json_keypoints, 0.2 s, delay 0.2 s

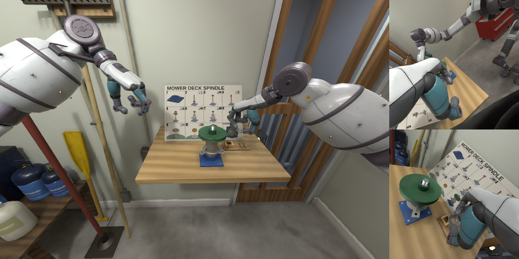R 750 -222 117, 3 1 -100, 84 54 4, 15, tips 24 32 134, 26 81 136, 9 55 82. L 696 187 219, 1 0 -100, 28 96 0, 24, tips 24 -28 133, 25 -89 135, 9 -54 93. Camera 268 -4 381, 88 -4 -47, -5 -100 0
{"right": {"points": [746.2, -223.3, 237.2, 735.5, -231.2, 116.7, 764.9, -212.2, 117.9], "thumb": [24.4, 32.3, 133.6], "index": [25.9, 80.8, 136.0], "middle": [8.7, 54.7, 82.3]}, "left": {"points": [695.8, 186.8, 338.8, 702.5, 208.0, 218.8, 690.5, 166.1, 218.7], "thumb": [23.9, -27.6, 133.4], "index": [24.9, -88.8, 134.9], "middle": [8.7, -54.3, 92.6]}}

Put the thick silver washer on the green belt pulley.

{"right": {"points": [711.6, -153.5, 297.9, 707.2, -158.0, 177.6, 722.8, -145.1, 178.3], "thumb": [24.3, 35.8, 131.7], "index": [26.9, 74.3, 133.5], "middle": [8.7, 55.7, 80.3]}, "left": {"points": [695.7, 186.9, 338.7, 702.5, 208.0, 218.8, 690.4, 166.0, 218.7], "thumb": [24.1, -27.3, 133.3], "index": [24.5, -88.6, 134.9], "middle": [8.7, -54.6, 92.3]}}
